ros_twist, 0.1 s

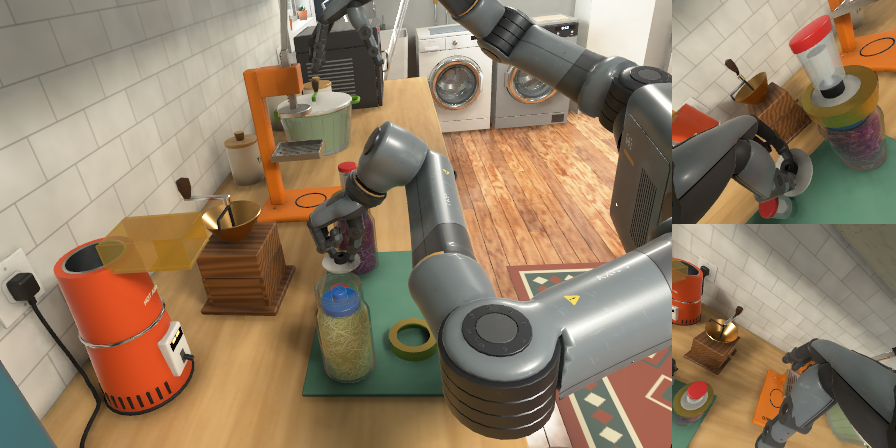R 599 -160 387, 0 0 -100, 100 0 0, 96, tips 17 -13 122, 29 106 124, 6 107 125, -18 107 121. L 584 58 110, 2 0 -100, -100 2 -2, 6, tips 16 -30 123, 25 -63 125, 6 -44 65, -13 -41 57. Camera 348 691 542, 31 -82 -48, -95 -28 -12

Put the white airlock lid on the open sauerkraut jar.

right_twist: {linear: {x: 0.000, y: 0.000, z: 0.000}, angular: {x: 0.00, y: 0.00, z: 0.00}}
right_gripper: {position: 0.096}
right_thumb: {thumb_x: 0.000, thumb_y: 0.000, thumb_z: 0.000}
right_index: {index_x: 0.000, index_y: 0.000, index_z: 0.000}
right_middle: {middle_x: 0.000, middle_y: 0.000, middle_z: 0.000}
right_ring: {ring_x: 0.000, ring_y: 0.000, ring_z: 0.000}
left_twist: {linear: {x: -0.023, y: 0.147, z: 0.186}, angular: {x: 0.00, y: 0.00, z: 0.00}}
left_gripper: {position: 0.000}
left_thumb: {thumb_x: 0.000, thumb_y: 0.000, thumb_z: 0.000}
left_index: {index_x: 0.000, index_y: 0.000, index_z: 0.000}
left_middle: {middle_x: 0.000, middle_y: 0.000, middle_z: 0.000}
left_ring: {ring_x: 0.000, ring_y: 0.000, ring_z: 0.000}
